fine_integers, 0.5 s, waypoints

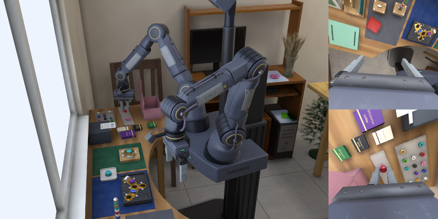R 344 -482 90, 1 -1 -100, 92 -39 1, 19. L 376 372 287, 0 0 -100, 0 -100 0, 110. Base. Camera 705 1189 972, -30 -83 -47, -93 36 -3
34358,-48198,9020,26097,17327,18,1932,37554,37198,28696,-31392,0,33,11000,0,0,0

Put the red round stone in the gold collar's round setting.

38769,-28407,11458,26309,17157,-83,8,37552,37219,28692,-31411,0,19,11000,0,1,0
